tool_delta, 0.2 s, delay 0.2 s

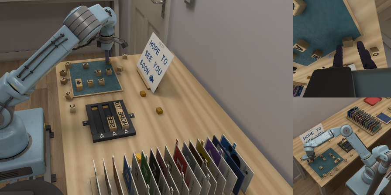R -160 596 1157, 1 100 1, 11 -1 99, 34. Camera 632, 3 58 82, 100 -5 0

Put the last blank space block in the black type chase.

R500500513500500500500
